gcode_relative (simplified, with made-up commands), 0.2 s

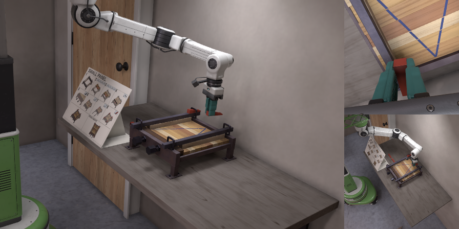R 703 -465 216, -1 1 -100, 22 98 0, 19. Base. Camera -550 -1696 842, 60 72 -35, 78 -62 8

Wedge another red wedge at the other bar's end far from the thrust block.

G91 G1 X3.4 Y-25.0 Z-23.7 A0.1 B0.1 C7.9 S0.0
